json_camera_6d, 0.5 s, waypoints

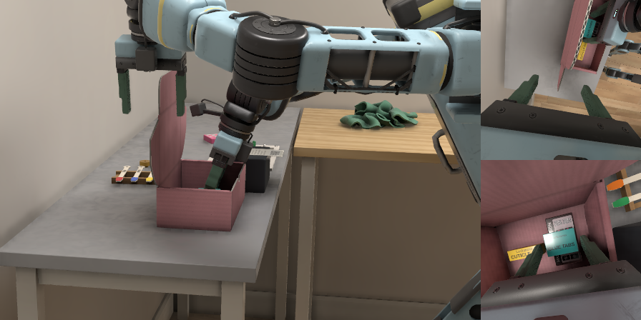R -58 55 1578, -36 89 26, 13 -23 96, 74. L -149 -91 1378, 0 92 39, 99 5 -11, 84. Base. Camera 1250, 2 -97 -24
{"right": {"position": [-0.058, 0.055, 1.578], "rotation": [-0.922, -0.385, 0.029, 0.128, -0.233, 0.964], "gripper": 0.074}, "left": {"position": [-0.149, -0.091, 1.378], "rotation": [0.122, -0.391, 0.912, 0.992, 0.050, -0.112], "gripper": 0.084}, "base": [0.000, 0.000, 0.000]}

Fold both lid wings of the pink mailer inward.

{"right": {"position": [-0.035, -0.009, 1.566], "rotation": [-0.931, -0.364, -0.015, 0.078, -0.240, 0.968], "gripper": 0.074}, "left": {"position": [-0.149, -0.091, 1.378], "rotation": [0.122, -0.391, 0.912, 0.992, 0.050, -0.112], "gripper": 0.084}, "base": [0.000, 0.000, 0.000]}
